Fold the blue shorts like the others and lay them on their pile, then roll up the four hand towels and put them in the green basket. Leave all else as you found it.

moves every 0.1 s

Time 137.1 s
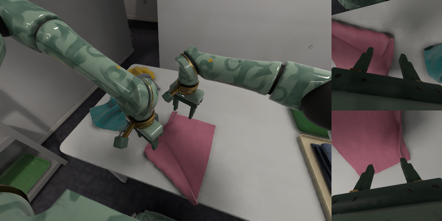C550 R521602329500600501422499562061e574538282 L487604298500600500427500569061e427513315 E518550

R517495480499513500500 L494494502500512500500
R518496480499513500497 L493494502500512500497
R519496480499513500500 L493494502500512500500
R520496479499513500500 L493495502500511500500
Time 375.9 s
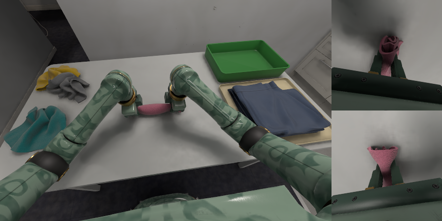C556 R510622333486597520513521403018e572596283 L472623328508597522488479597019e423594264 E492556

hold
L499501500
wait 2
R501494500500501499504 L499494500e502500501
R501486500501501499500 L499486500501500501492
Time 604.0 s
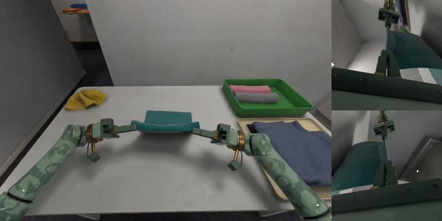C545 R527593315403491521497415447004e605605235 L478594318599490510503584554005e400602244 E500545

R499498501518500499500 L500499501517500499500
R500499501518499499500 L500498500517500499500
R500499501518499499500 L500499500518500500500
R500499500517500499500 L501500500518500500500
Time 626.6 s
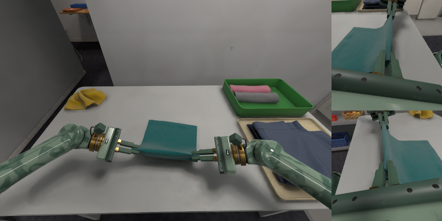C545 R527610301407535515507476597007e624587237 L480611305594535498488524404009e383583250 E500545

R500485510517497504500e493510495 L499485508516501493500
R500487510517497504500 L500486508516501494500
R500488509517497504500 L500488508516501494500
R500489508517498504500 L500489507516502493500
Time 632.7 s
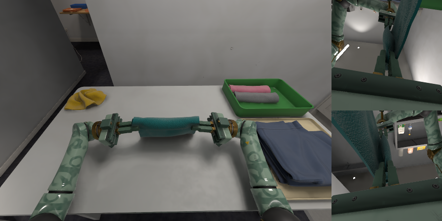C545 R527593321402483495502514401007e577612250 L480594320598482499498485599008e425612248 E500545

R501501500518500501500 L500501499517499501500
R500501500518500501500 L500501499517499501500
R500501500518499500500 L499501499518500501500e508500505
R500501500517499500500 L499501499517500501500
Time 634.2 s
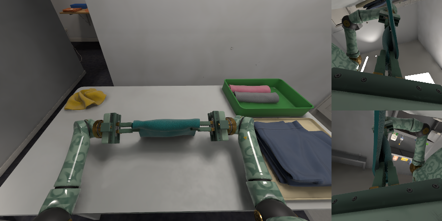C545 R527594321402486488503553415006e575610255 L480595319599485493498447585008e429612251 E500545

R500501499512500500500 L500501499513500501500
R501502499516500500500e494499504 L500502499516501501500
R501503498517500500500 L500503498517501502500
R500503497517500500500 L499504498517500502500
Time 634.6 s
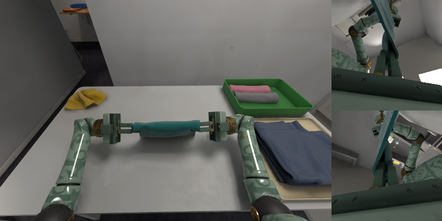C545 R527595320402489485503571429006e573610256 L480596319599489490500429571008e430611252 E500545

R500503497518500499500 L499504498518500502500
R500504498518499499500 L500504498518501501500
R500504498518499500500 L500504498518501501500
R500504497518500500500 L499504498517501502500
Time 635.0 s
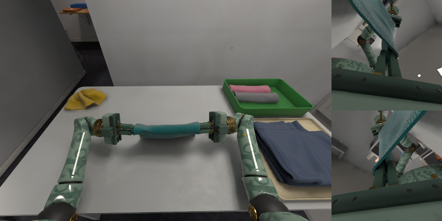C545 R527597319402494482503587450006e572609257 L480598318599494487501413550008e431611253 E500545

R500504497517500500500 L499505498517500502500
R500504497517500499500e501500500 L499505498517500502500e507501501
R500505497518499499500e503500500 L500505497517501502500e507500502
R501506496517499498500e504500499 L500505496517502503500e504500502
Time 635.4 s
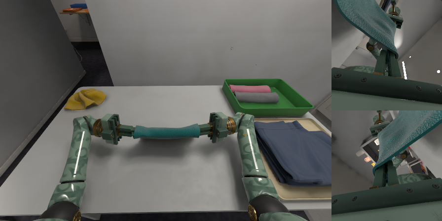C545 R527599318402500481505596474006e571610257 L479601317599500485504404527008e434611254 E500545

R501506495517499498500e505500498 L499506496518502503500
R500506495517498498500e503501497 L499507495518502503500
R500507494517498498500e503502497 L500507494517502503500e499501497
R501507494518499498500e504502495 L500507494517502503500e496502496
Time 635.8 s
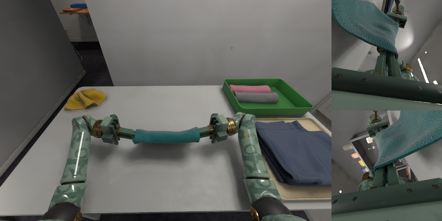C545 R527602316402508480508600499006e573610256 L479604315598508484509400501008e434611253 E500545

R501507493518499498500e505502493 L499507494517502503500e497502495
R500508493517499498500e505502493 L500507494517502503500e498502494
R500508493517498498500e501503493 L500508494517502503500e498502494
R501508493517498497500 L500508494517502503500e500503493
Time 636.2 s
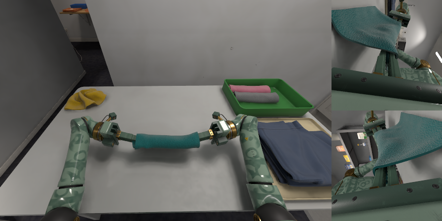C545 R527606313403516481511596524006e574611253 L479607313597516484512404476008e433612251 E500545

R500508493517498497500 L499509494517502503500e499503493
R500508493517498497500e501503492 L499508494517503504500e498502494
R500509493517497497500 L499509493517504504500e500502494
R501509493517497497500 L500509493517504504500
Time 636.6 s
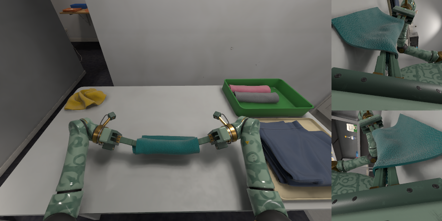C545 R527610311405525483514586548006e573613249 L479611310596525485515414452008e433613248 E500545

R500509492517497497500 L500510494516504504500
R500510492517497496500 L500509494516504504500
R500510492517497496500 L500510493516504504500
R500510492516497496500 L500510493517504504500
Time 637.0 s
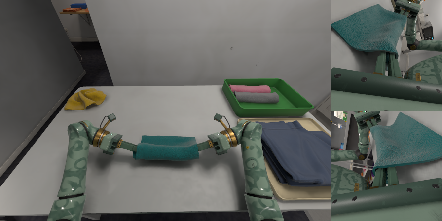C545 R527614307407534487517571568006e569614245 L479616308593534487516429432008e436614245 E500545

R500510492516496496500 L500510493517504504500
R500510493516496496500 L499510493516505505500
R501510493517496496500 L499510493516505504500
R500509493516495496500 L500510493516505504500
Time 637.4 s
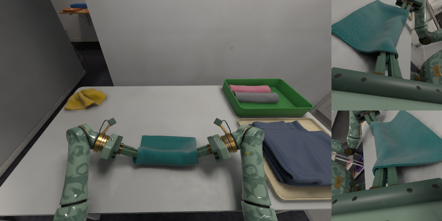C545 R527619304410542491516551584006e565616240 L479620305590542490515448416008e441616242 E500545

R500508494513496497500e487501494 L500508494513504503500e514502493
R501506496509497498500 L499506496509503502500
hold
hold
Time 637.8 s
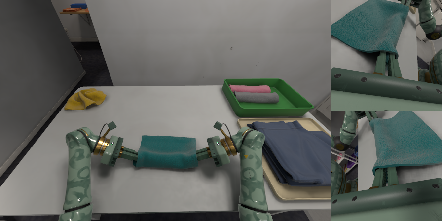C545 R527621303411545493514542590006e561616238 L479622303589545492513458410008e445616239 E500545

hold
L500499500501500501500
R500501501501500500514 L500501501501500501513
R500503503 L501503502
R503502504501500500507 L497501504500500500506
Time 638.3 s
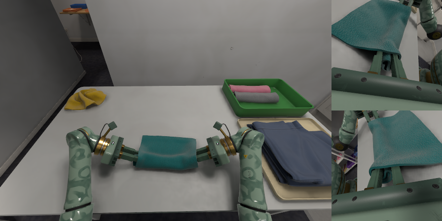C545 R527622304411545493514541590020e560616239 L479623304589546492513459410021e446616240 E500545

R511497503 L490497503
R517492502 L483492502
R520490501 L481489502
R521489501 L481489502
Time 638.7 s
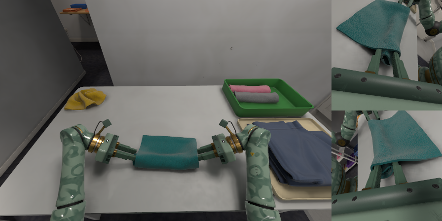C545 R533620305411546493514541590026e567616240 L473621305589546492513459410026e438616241 E500545

R521488502 L482489501
R518489502 L485491501
R513492501 L489493501
R508495500 L493496500
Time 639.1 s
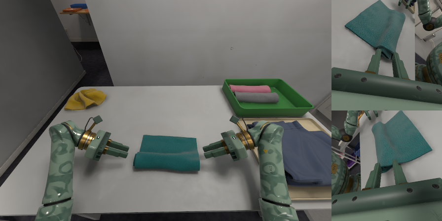C545 R541615306411546493514541590026e577615242 L467617306589546492513459410026e430615243 E500545

hold
hold
hold
hold
R500500500480510498512e505499499 L500499500480490502512e495499499
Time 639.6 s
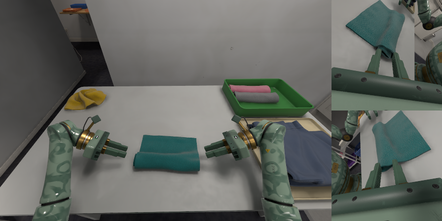C545 R541615306411545493514541590026e578614242 L466617306589546492513459410026e429614243 E500545

R500500500460520496524 L500499500461480503524
R500500499453524496500 L500500500453475504500
R500500499453525496512e519496496 L500500499453475504512e479496496
R500499500453525496500 L500499499453475504500
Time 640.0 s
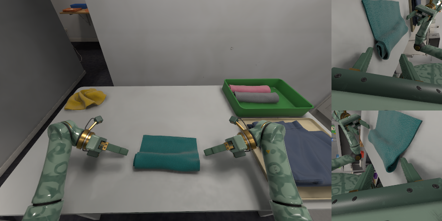C545 R541615306411545493539583539062e585613240 L466617306588546492539417460063e422613242 E500545

R501499500453524496512 L500499500453475504512e480495497
R501500499453524496500 L499499500453475503500
R501500499453524496500e519492498 L500499500454475503500
R500499500453524496500 L500499500454475504500
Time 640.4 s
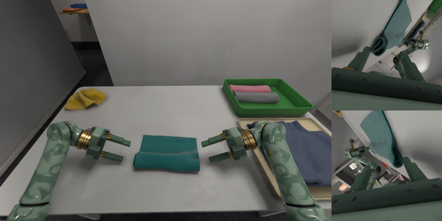C545 R541615306411545493544581462074e594610239 L466617306589545492545419538075e413610240 E500545

R500499500453525495500 L500499499453475504500e481491499
R500500500453525495500 L499500500453475504500
R500500499453524496500e519490500 L500500500453476503500
R501499500453524497500 L500499500453475503500
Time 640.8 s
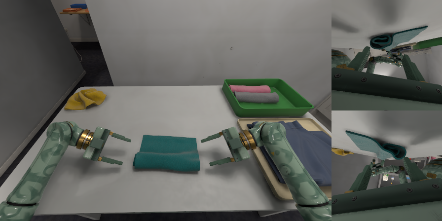C545 R541615306411546493523530407074e603605239 L466617306589545492524470592075e404606241 E500545

R501499500456523497500 L500499499456477503500
R500500499472514497500 L499499499473486502500e491494500
R500500499490505499500 L499500500490495501500
L500500500
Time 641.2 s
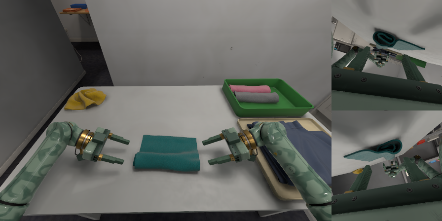C545 R541615306411545493501488401074e608601240 L466617306589545492502512599075e399603241 E500545

hold
R500500499498501500500 L500499499498499500500
R500500499482509498500e504496501 L500499500482490501500
R500500500464518497500 L500499500465482503500
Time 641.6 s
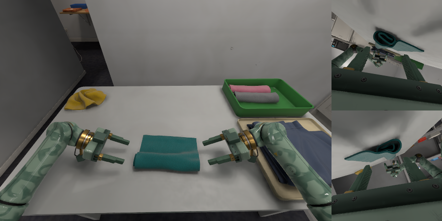C545 R541615306411545493496477403074e609601240 L466617306589545492497523597075e398602241 E500545

R500499500456523496500 L500500499457478504500
R500499500455523496503 L500500499455476504503
R501499499455523496500 L500499499455476503500e487488503
R501499500455523496500 L499499500456477503500
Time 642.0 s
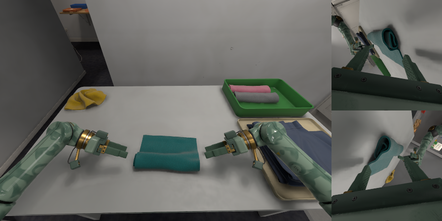C545 R541615306411545493466425444077e616594242 L466617306589545492466575556078e392596243 E500545

R501500500456523496500e511488503 L499500500456477503500
R500500500456523496500 L500499500455477504500
R500500499455523497500 L500499500455477504500
R501499499455523497500 L500499500455476503500
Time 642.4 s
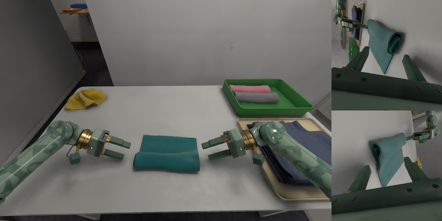C545 R541615306411545493454413516077e621589244 L466617306588546492453587485078e386590245 E500545

R501499499455523496500 L500499499455476503500
R500499500455523496500 L499499499456477504500
R500500500455524496500 L499499500456477504500
R500500500455524496500 L500499500455476503500
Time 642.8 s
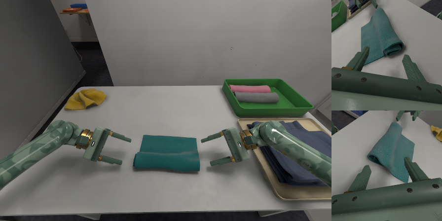C545 R541615306411545493468449579077e625582246 L466617306589546492466551421078e382583247 E500545

R500499499456523496500 L500500499455476503500
R500499499459521497500 L500500499459478503500
R501499500474514498500 L500499500474487502500
R501500500490505499500 L500499500
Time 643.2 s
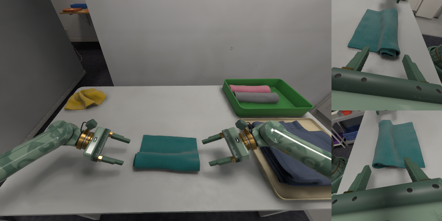C545 R541615306411545494493501600077e627578248 L466617306589545492492498400078e380579249 E500545

L500500500499499500500
hold
hold
R496501497501500501500 L503501497
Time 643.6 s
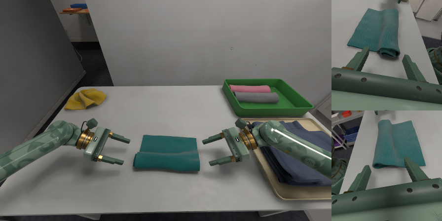C545 R542615306411545493494503600077e627578248 L466617306589545492493497400078e380579249 E500545

R491504495501501501500 L508503494501499499500e501506494
R486507493501502501500 L513506492502497499500e502509491
R483509492502503502500 L516508492502496499500
R482510493502503502500 L518509492501496498500
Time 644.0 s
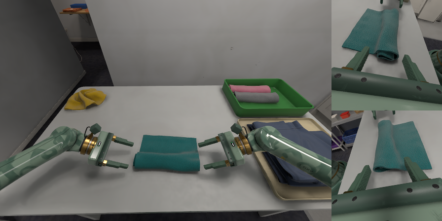C545 R536618303410544497496501600077e626580246 L471619303590544496496499400078e381582247 E500545

R481510495501502502500 L518510493501496497500
R481510497501501503500 L518510496501497497500
R482511498500501504500 L518511498501499497500
R487510499 L513511499500500498500
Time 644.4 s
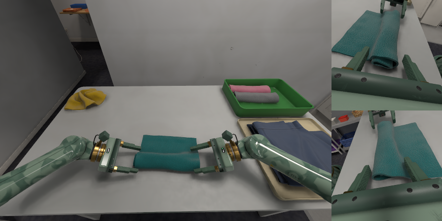C545 R528623302408540499499500600077e622586246 L479624301592540500500501400078e384587245 E500545

R493508499 L507509500
R497505499 L503504500
hold
hold
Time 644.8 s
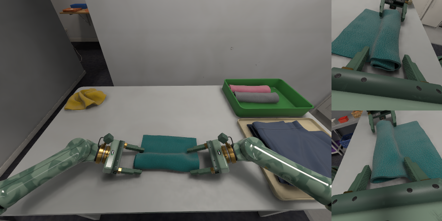C545 R526625302408539499499500600077e620588246 L481626301592539500500500400078e386589246 E500545

hold
R500500500500500500490 L501500500500500500488
R500500500500500500490 L503500500500500500475
R500500500500500500490
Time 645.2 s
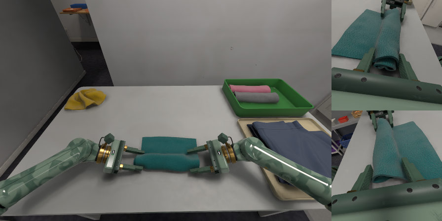C545 R526625302408539499499500600067e620588246 L482626302592539500500500400053e387590246 E500545

R500500499500500500490
R500500499501500500495
hold
R500499500500500500500
